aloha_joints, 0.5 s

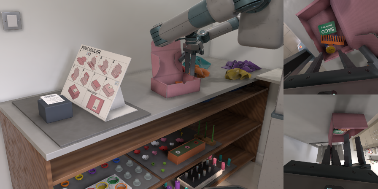R joints 58 63 -88 98 -36 36 -78, 568 -221 997, 17 86 -48, -93 30 20, 6. L joints 64 -6 -87 85 -113 95 -40, 468 -172 949, -6 3 -100, 77 -64 -7, 66. Torso joints 872. Base. Camera -246 1227 1381, 57 -74 -35, -79 -61 2
[1.115, -0.111, -1.514, 1.487, -1.974, 1.662, -0.690, 0.52, 1.017, 1.094, -1.535, 1.704, -0.636, 0.627, -1.359, 0.05, 0.872, 0.000, 0.000, 0.000]

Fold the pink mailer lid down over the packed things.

[1.104, -0.111, -1.517, 1.475, -1.980, 1.654, -0.668, 0.52, 1.015, 1.094, -1.532, 1.703, -0.630, 0.629, -1.361, 0.00, 0.872, 0.000, 0.000, 0.000]
